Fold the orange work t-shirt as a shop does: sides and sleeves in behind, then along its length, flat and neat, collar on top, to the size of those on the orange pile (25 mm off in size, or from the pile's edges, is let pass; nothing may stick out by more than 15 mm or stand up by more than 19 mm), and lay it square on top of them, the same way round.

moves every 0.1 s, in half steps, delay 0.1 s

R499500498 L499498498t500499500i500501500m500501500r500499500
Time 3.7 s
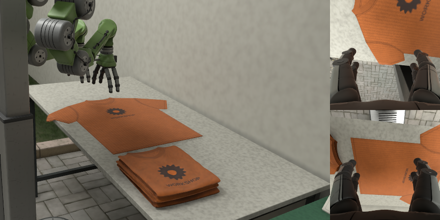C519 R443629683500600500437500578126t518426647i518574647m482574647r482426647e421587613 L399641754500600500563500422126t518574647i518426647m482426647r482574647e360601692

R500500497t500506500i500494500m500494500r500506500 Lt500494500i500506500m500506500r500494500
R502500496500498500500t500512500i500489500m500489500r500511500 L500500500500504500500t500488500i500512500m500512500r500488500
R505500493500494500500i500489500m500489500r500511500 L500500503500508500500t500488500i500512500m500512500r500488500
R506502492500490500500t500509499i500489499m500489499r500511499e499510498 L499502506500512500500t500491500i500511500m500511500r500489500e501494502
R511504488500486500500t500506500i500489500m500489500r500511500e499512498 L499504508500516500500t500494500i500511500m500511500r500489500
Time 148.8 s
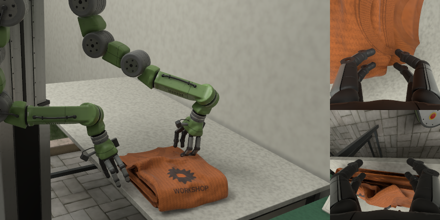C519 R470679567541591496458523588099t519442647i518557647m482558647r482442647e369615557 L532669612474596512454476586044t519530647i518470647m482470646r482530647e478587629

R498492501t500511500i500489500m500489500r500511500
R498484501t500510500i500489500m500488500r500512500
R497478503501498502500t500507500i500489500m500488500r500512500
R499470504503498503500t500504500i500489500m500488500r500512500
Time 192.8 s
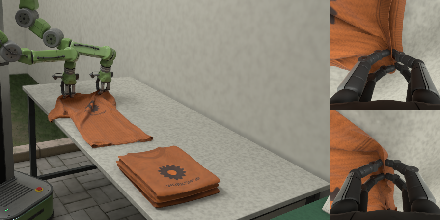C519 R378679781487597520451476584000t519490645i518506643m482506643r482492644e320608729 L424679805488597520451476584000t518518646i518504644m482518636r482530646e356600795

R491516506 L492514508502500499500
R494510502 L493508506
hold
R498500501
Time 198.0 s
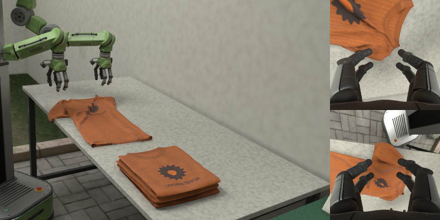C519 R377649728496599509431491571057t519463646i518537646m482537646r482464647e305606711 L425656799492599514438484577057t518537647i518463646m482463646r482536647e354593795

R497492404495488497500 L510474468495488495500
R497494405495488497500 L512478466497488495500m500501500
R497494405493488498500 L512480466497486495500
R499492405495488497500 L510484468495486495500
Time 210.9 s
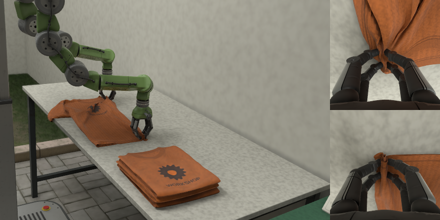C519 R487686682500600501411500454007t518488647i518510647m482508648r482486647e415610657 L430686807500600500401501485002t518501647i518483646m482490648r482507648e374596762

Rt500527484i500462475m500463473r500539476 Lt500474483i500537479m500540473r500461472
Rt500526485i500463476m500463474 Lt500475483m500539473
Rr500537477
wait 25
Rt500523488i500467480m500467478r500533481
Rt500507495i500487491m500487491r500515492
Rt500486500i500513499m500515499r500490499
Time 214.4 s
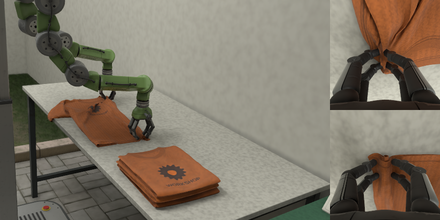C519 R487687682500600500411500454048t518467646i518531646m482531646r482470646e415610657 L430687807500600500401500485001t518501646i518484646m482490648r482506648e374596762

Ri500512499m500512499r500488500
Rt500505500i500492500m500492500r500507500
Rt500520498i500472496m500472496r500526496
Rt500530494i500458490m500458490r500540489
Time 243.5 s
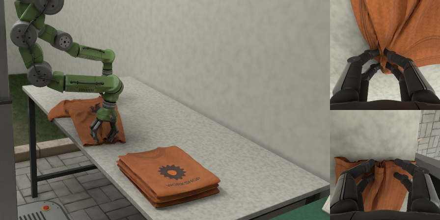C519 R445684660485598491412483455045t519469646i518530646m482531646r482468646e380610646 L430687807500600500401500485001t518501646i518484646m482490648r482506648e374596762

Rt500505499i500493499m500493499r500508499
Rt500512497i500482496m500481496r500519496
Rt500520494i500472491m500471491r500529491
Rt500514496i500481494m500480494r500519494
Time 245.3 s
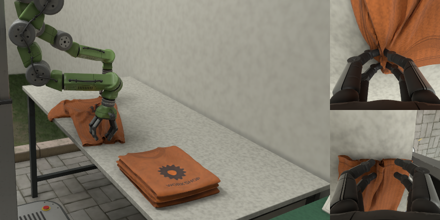C519 R444680659487599492413485454043t519471647i518529646m482529647r482471647e377608646 L430687807500600500401500485001t518501646i518484646m482490648r482506648e374596762

R507470507505492491500
R514474511507490490500
R523484514507490490500
R523496514507490493500
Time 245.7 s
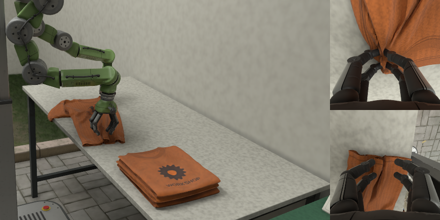C519 R446674661494600496415493448043t519471647i518529646m482529647r482471647e376608645 L430687807500600500401500485001t518501646i518484646m482490648r482506648e374596762

R523506514507490493500e509514503 Le501498501
R524510512504490493500
R517510508503492494500
R510508507
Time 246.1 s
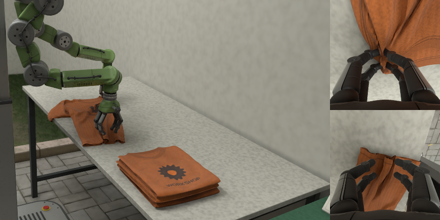C519 R452675664499600499419499442043t519471647i518529646m482529647r482471647e378610646 L430687807500600500401500485001t518501646i518484646m482490648r482506648e374596762

R503506503501498499500
hold
hold
hold
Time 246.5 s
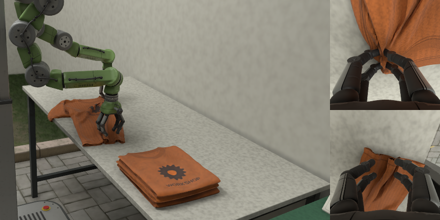C519 R453676664500600500420500441043t519471647i518529646m482529647r482471647e378610646 L430687807500600500401500485001t518501646i518484646m482490648r482506648e374596762

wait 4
R504500504501504499500e504490501 Le506486503
R510500507503508497500
R523502514506514494500
R530506518507520490500
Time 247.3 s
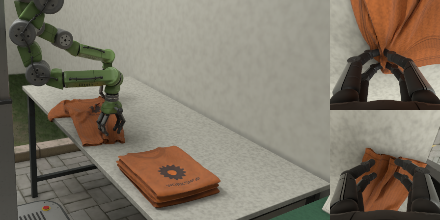C519 R454677666501600501417502444043t519471647i518529646m482529647r482471647e380609646 L430687807500600500401500485001t518501646i518484646m482490648r482507648e375594763

R537504522508524489500
R536504523510526490500
R536504523510526490500
R534504522507524490500
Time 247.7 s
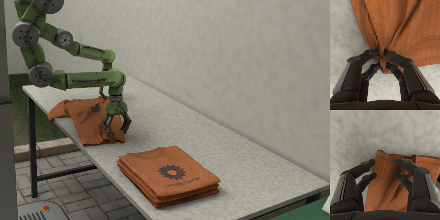C519 R462678670509599507409511459043t519471647i518529646m482529647r482471647e383611647 L430687807500600500401500485001t518501646i518484646m482490648r482506648e375594763

R527502518505518491500
R519502510506510494500
R507512504503506497500
R503522503501506499500
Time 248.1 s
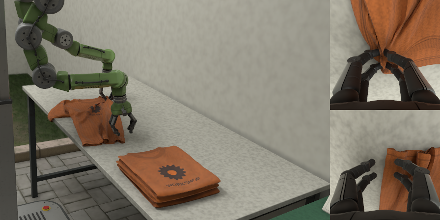C519 R468679674514599509406517471043t519471647i518529646m482529647r482471647e385612647 L430687807500600500401500485001t518501646i518484646m482490648r482506648e375594763

R500526500
R499524499
R499516499
R500512500
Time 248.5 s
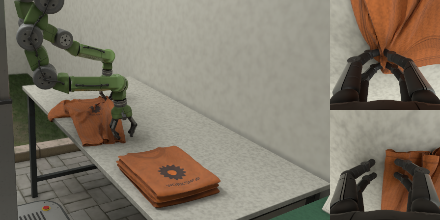C519 R468684674515598509405517473043t519471647i518529646m482529647r482471647e385613648 L430687807500600500401500485001t518501646i518484646m482490648r482506648e375594763

R500508500
R500506500
R501506501i500500501
R509504503500498500500
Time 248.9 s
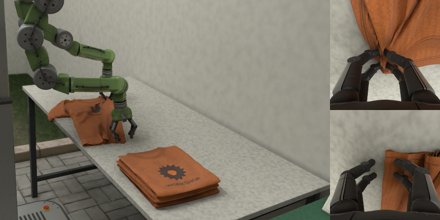C519 R468685674515598509405517473042t519471647i518529646m482529646r482471647e386613648 L430687807500600500401500485001t518501646i518484646m482490648r482506648e375594763

R519504507500496500500
R530504509499494499500
R538504512499492499500i500501501
R544504515499492499500
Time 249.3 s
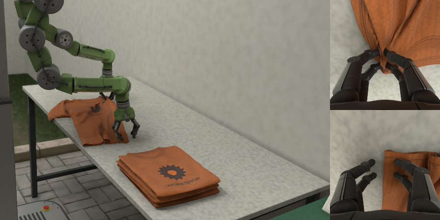C519 R473685675515599509406517470041t519471647i518528646m482529646r482471647e392613649 L430687807500600500401500485001t518501646i518484646m482490648r482506648e375594763

R547504518499492499500
R547504520499492499500i500502502m500500501
R547504520500492497500
R544504520500492497500
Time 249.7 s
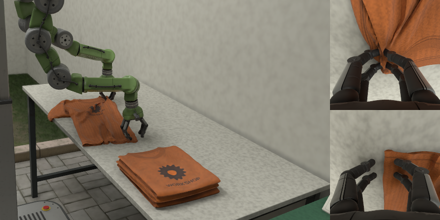C519 R483685679514599508408516464042t519471647i518529647m482529647r482471647e402612653 L430687807500600500401500485001t518501646i518484646m482490648r482506648e375594763

R544506520500490497500
R546506522499490499500
R546506522499492499500i500501500
R544506523500492497500
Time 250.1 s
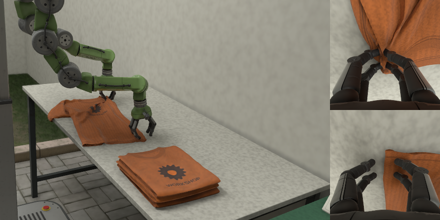C519 R493685684514599508411516458042t519471647i518529647m482529647r482471647e413610656 L430687807500600500401501485001t518501646i518484646m482490648r482506648e375594763

R539506521500492497500
R530506518500494497500
R521506512501496499500
R513506507
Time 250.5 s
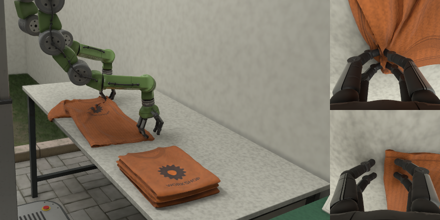C519 R500685688514599508413517454042t519471647i518529647m482529647r482471647e419609658 L430687807500600500401500485001t518501646i518484646m482490648r482506648e375594763

R506506503
R500506500500498497500
hold
hold
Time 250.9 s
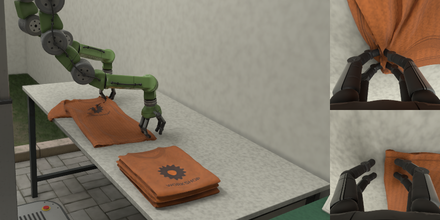C519 R502685689514599509413517453042t519471647i518529647m482529647r482471647e421608659 L430687807500600500401500485001t518501646i518484646m482490648r482506648e375594763

Rm500501500
R499504499t500497500i500504501m500504500r500497500
R499498499500500500500i500505501m500505500
R497490497i500506500m500505500r500497500
R491480495497500503500m500505500
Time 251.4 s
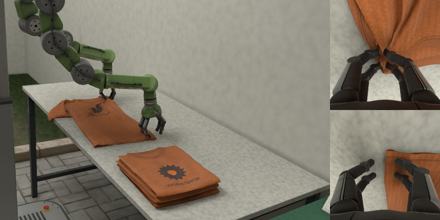C519 R502684689514599509413517453048t519468647i518532647m482532647r482469647e421608659 L430687807500600500401500485001t518501646i518484646m482490648r482507648e375594762

R481474490497502506500m500503500
R467476482494502509500i500499500m500499500
R453486471493502513500
R450494468493502513500
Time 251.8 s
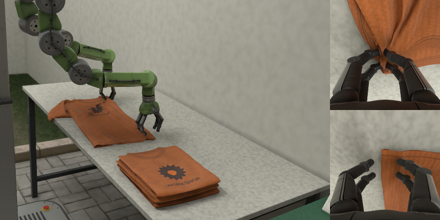C519 R495680685508600505412510454050t519468647i518534647m482533646r482468647e417608658 L430687807500600500401500485001t518501646i518484646m482490648r482506648e375594762

R451502470495504511500
R454510473493504510500
R461514477495502509500
R471514484
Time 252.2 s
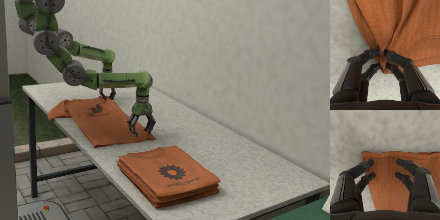C519 R486681679502600501411502455049t519468647i518533647m482533647r482468647e412609656 L430687807500600500401500485001t518501646i518484646m482490648r482506648e375594762

R480512489499500504500
R489514495
R493518496
R494518497
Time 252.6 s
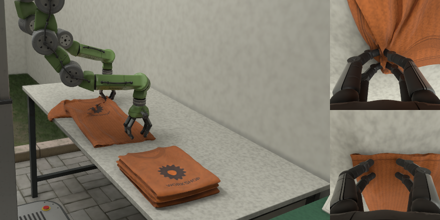C519 R483685677499600500411500455049t519468647i518533647m482533647r482468647e410610655 L430687807500600500401500485001t518501646i518484646m482490648r482506648e375594762

R499514499
R499510499
R497506500
R497506500t500499500
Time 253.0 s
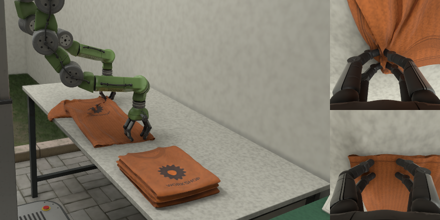C519 R483686677500600500411500455049t519468646i518533647m482533647r482468647e410610655 L430687807500600500401500485001t518501646i518484646m482490648r482506648e375594762

hold
Rt500498500
Rt500498501i500499500
Rr500499500
Rt500498501
Rt500501501i500497500m500497500r500502500
Rt500504500i500495500m500495500r500505500
Ri500494500
Rt500505500i500494500m500495500r500505500
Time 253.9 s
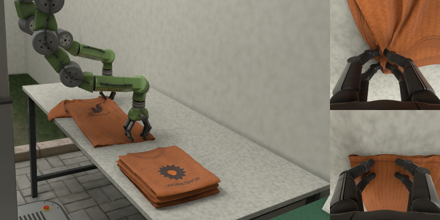C519 R483686677501600500411501455044t519470646i518530647m482530647r482470646e410610655 L430687807500600500401500485001t518501646i518484646m482490648r482506648e375594763

Rt500504500i500494500m500495500r500505500
Rt500504500i500494500m500495500r500505500
Rt500504500i500494500m500495500r500505500
Rt500504500i500494500m500495500r500505500
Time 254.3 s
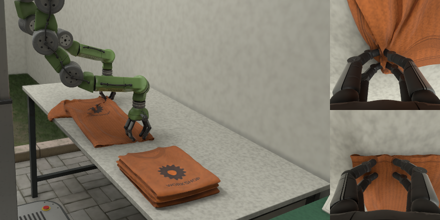C519 R483687677501600500411501455034t519474646i518524647m482525647r482476646e410610655 L430687807500600500401500485001t518501646i518484646m482490648r482506648e375594763

Rt500504500i500494500m500495500r500505500
Rt500504500i500494500m500495500r500505500
Rt500504501i500494500m500495500r500505500
Rt500504501i500494500m500495500r500505500
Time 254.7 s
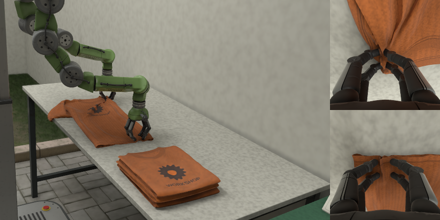C519 R483687677500600500411501455023t519478646i518518647m482520647r482481647e410610655 L430687807500600500401500485001t518501646i518484646m482490648r482506648e375594763

Rt500504501i500494500m500495500r500505500
Rt500505500i500494500m500495500r500505500
Rt500505500i500494500m500495500r500505500
Rt500506500i500493499m500495500r500505500
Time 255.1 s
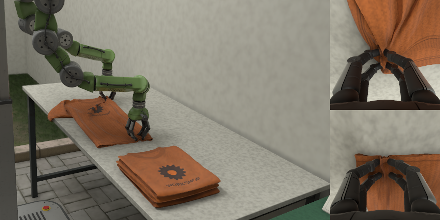C519 R483686677501600500411501455013t519483647i518512647m482515647r482486647e410610655 L430687807500600500401500485001t518501646i518484646m482490648r482506648e375594763

Rt500505500i500493499m500495500r500505500
Rt500505500i500493499m500494500r500506500
Rt500505500m500494500r500506500
Rt500500499i500493499m500494499r500506499
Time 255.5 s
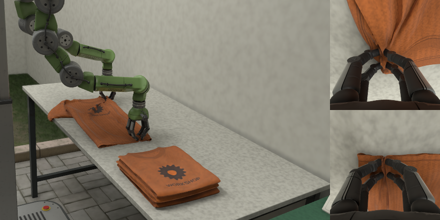C519 R483686677500600500411501455004t519488647i518507648m482510647r482490647e410610655 L430687807500600500401500485001t518501646i518484646m482490648r482506648e375594763

Ri500497499m500492499r500508499
Rm500492499r500508499
Rt500506498i500490495m500490495r500510495
Rt500516493i500477487m500477486r500524486
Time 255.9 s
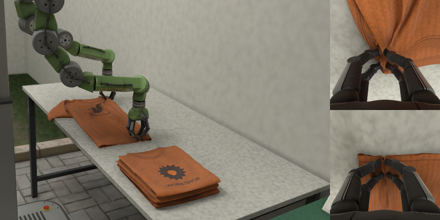C519 R483686677500600501411500455004t519486646i518506648m482509649r482491649e410610655 L430687807500600500401500485001t518501646i518484646m482490648r482506648e375594763

Rt500524488i500465477m500465476r500535476
Rt500526486i500463474m500463474r500538474
hold
Rr500537475
Rm500463475
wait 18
Le500506500
Re500502500 Le497518497
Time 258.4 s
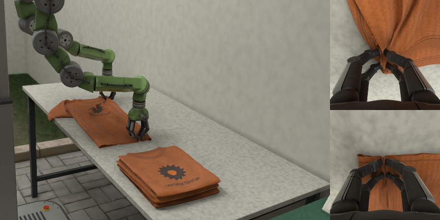C519 R483687677500600501411500455001t519489646i518506647m482508647r482492647e410610655 L430687807500600500401500485001t518501646i518484646m482490648r482506648e375594762

hold
hold
R497502497 L497502497
R497496497 L496496499500498500500
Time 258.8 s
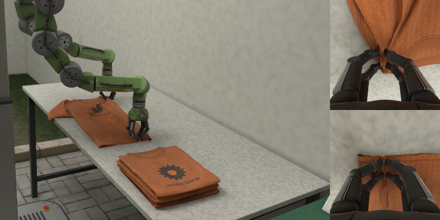C519 R483687677500600501411500455001t519489646i518506647m482508647r482492647e410611655 L430687807500600500401500485001t518501646i518484646m482490648r482506648e374596762

R496488499 L496488499500496500500
R497478500 L496478501500496500500
R499466499 L494468503500494500500
R499456499 L492460503500492500500
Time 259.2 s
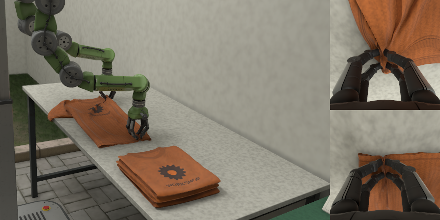C519 R483684677500600500411500455001t519489646i518506647m482508647r482492647e409610655 L430684808500600500401500483001t518501646i518484646m482490648r482506648e373596761

R499448499500498500500 L490452502500490500500
R497442497 L489446503500488500500
R497438497500498500500 L486444503500488500500
R496436499 L483442503500486500500
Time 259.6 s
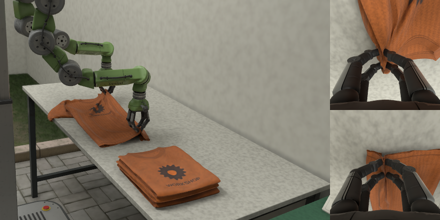C519 R482672677500600501411500454000t519489646i518506647m482508647r482492647e408608654 L428673808500600501403501475001t518501646i518484646m482490648r482506648e369594759

R496436499500498497500 L480442500501486499500
R496434499501498496500 L477440500501486496500
R493436496504498496500 L473442499503486494500
R491434495504498493500 L472442498503486494500
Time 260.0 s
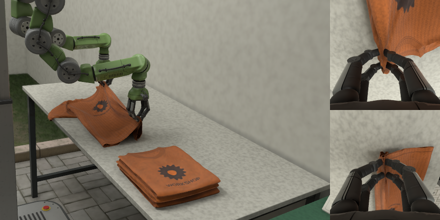C519 R482659677502600501412503453000t519489646i518506647m482508647r482492647e406605654 L424661809503600502406503466001t518501646i518484646m482490648r482506648e364591756

R491436495504498493500 L472444495503488494500
R490436496505498491500 L470446493503488494500
R490436493505498491500 L472448492501490493500
R490436493505498491500 L470448491501492493500
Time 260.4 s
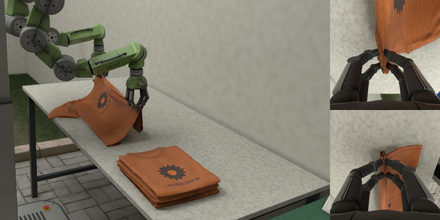C519 R480645676509599505413510452000t519489646i518506647m482508647r482492647e403603652 L418650808507600505410508458001t518501646i518484646m482490648r482506648e357589751

R490436493504498490500 L469450489503494494500
R489436492504498490500 L466452486503494494500
R486436492507498490500 L466452484504494493500
R486438492507500490500 L463454481504494493500
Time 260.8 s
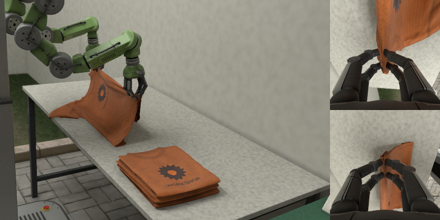C519 R479632675516598509415518451000t519489646i518506647m482508647r482492647e399599651 L412639806512599507412514454001t518500646i518483646m482490648r482506648e350587745

R486440492505500489500 L461456479504494493500
R486442489505498489500 L461460479501496493500
R486448489507498490500 L464466482501498493500
R489456492505500491500 L470472485503498494500
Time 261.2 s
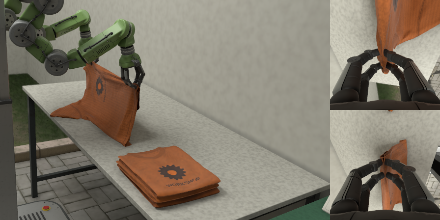C519 R476619673524596514417527452000t519489646i518505647m482508647r482492647e396597650 L405630802517598511415520451001t518500646i518483646m482490648r482506648e344586739

R500500500500500500500 L499504499499500501500
L500502500
hold
hold
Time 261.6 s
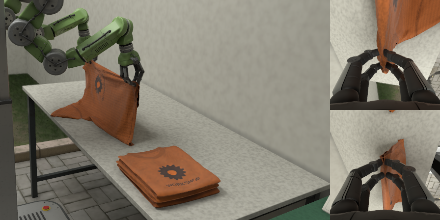C519 R476620673524596514417527452000t519489646i518505647m482508647r482492647e396597650 L405630802517598510415520451001t518500646i518483646m482490648r482506648e344586740

hold
hold
hold
hold
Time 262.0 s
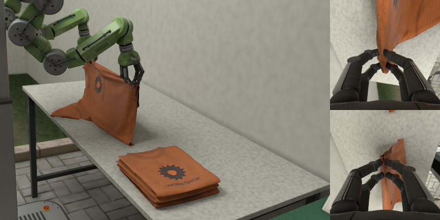C519 R476619673524596514417527452000t519489646i518505647m482508647r482492647e396597650 L405630802517598510415520452001t518500646i518483646m482490648r482506648e344585740

hold
hold
R499498499
hold
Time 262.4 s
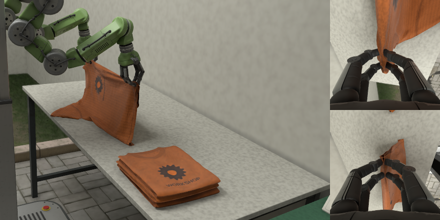C519 R476620673524596514417527452000t519489646i518505647m482508647r482492647e396597650 L405630802517598510415520452001t518500646i518483646m482490648r482506648e344585740

Re500498500 Le501516501
hold
hold
hold
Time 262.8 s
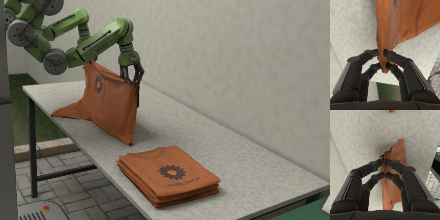C519 R476620673523596514417527452000t519489646i518505647m482508647r482492647e396597650 L405630802517598510415520452001t518500646i518483646m482490648r482506648e344587740

hold
hold
B499500500
B492500500
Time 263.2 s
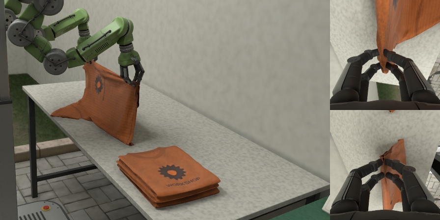C519 R476619673524596514417527452000t519489646i518505647m482508647r482492647e396597650 L405630802517598510415520452001t518500646i518483646m482490648r482506648e344587740

B479501500
B464501499
B452501499
B444501499
